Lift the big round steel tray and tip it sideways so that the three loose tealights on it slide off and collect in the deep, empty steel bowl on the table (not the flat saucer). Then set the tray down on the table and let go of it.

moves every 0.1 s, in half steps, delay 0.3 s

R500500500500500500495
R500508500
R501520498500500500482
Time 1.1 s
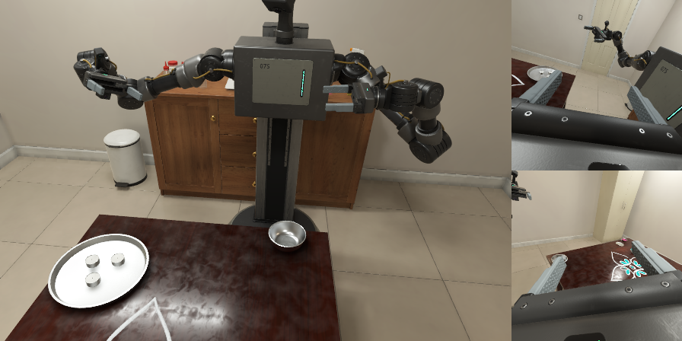C533 R406590483571507430438461432110e375625578 L553590483401507511510493599110e652636499

R506544492
R511570481500500500485
R520588465
R526596453502502501491
R528590445508510506500
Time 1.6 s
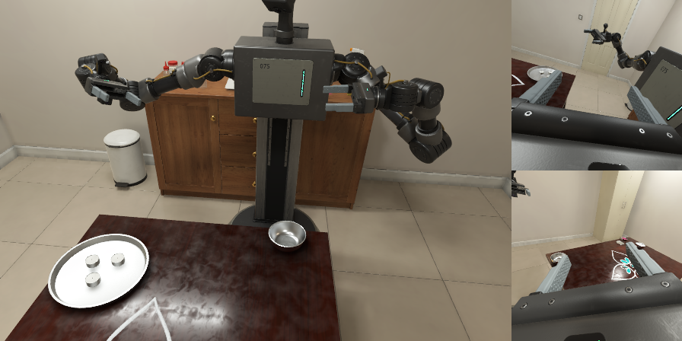C533 R407598481571507430438461432080e377629579 L553590483401507511510492599110e652636499

R526582444516520512492
R523574445524526515500
R522572447526528516491
R522570444526528516500
R522570442525528518492e495490454
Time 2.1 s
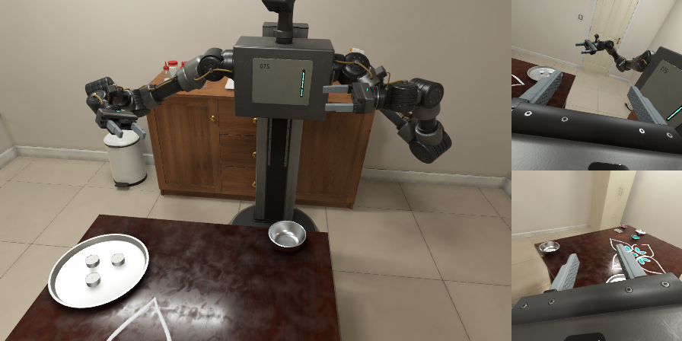C533 R413620468563518424433463435063e379635577 L553590483401507511510492599110e652636499

R522570442525528518500e498494442
R522568444526528516492e503498431
R521566446526528516500e511504419
R519566445525530518491
R519566445525528518500
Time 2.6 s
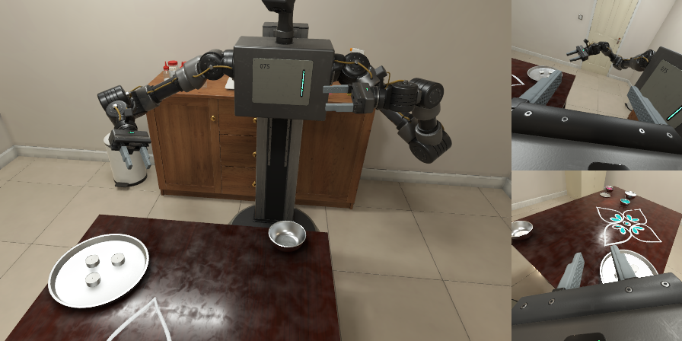C533 R419638454540543419424467444038e379633564 L553590483401507511510492599110e652636499

R519566445526528516500
R518566447526528516500
R519568449525528518500e546500396
R516570450525528518500e543486401
R513572453525528518497e542476405
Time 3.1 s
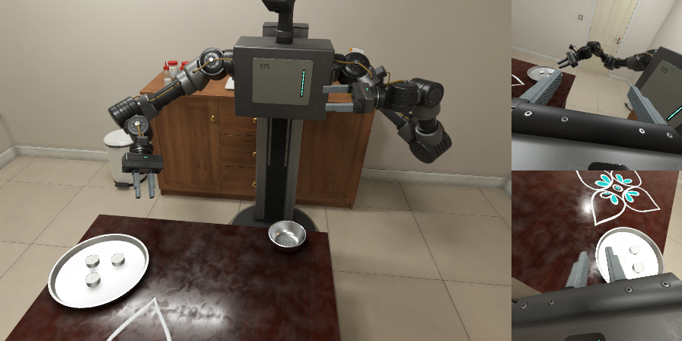C533 R424656440513564425417466456029e386637540 L553590483401507511510492599110e652636499

R508572459524524515500e544476415
R503572466520522514500e544492432
R500562476513516510500
R499548488
R495528496
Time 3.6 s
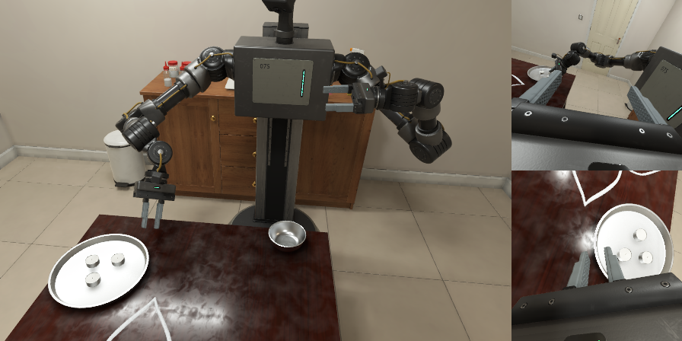C533 R427674428488578439413462468026e397633518 L553590483401507511510492599110e652636499

hold
hold
hold
R500508496
R499516493
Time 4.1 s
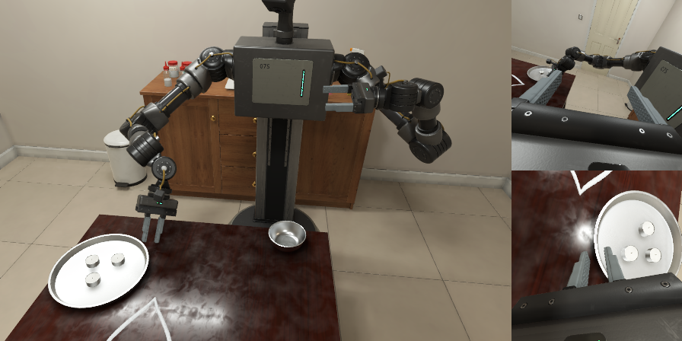C533 R426681426484580442413461470026e400635516 L553590483401507511510492599110e652636499

R497532488
R492540483
R490546484
R488544488500500500488
R488540492
